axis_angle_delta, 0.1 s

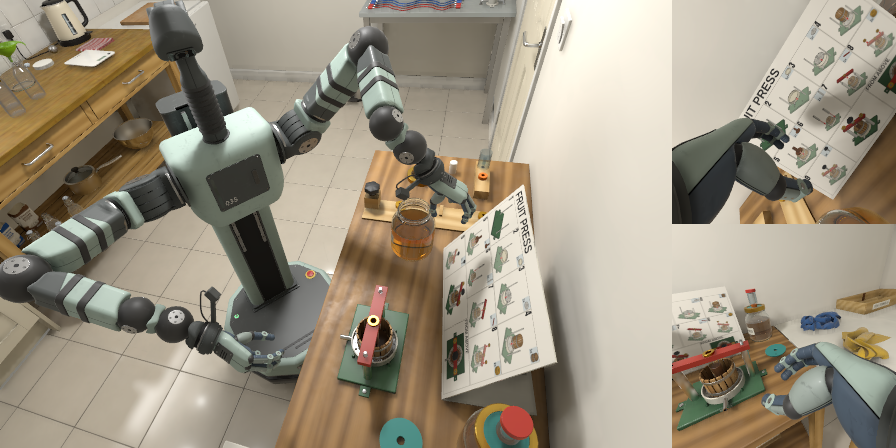R 520 -118 151, 5 82 -56, 100 -7 -1, 30, tips 12 18 104, 20 61 106, 5 61 105, -8 34 55. L 510 364 229, -1 4 -100, -78 -63 -2, 55, tips 13 -6 104, 20 -73 105, 6 -73 105, -8 -34 55. Base. Camera 920 -127 894, -61 29 -74, 53 84 -10

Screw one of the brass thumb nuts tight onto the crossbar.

right position: 0.0 0.0 0.0; gripper: 3.0; thumb: 0.0 0.0 0.0; index: 0.0 0.0 0.0; middle: 0.0 0.0 0.0; ring: 0.0 0.0 0.0
left position: -1.6 5.1 -0.2; rotation: -0.16 0.82 -0.56 0.1; gripper: 5.5; thumb: 0.0 0.1 0.0; index: 0.0 0.0 0.0; middle: 0.0 0.0 0.0; ring: 0.0 0.0 0.0
base: 0.0 0.0 0.0
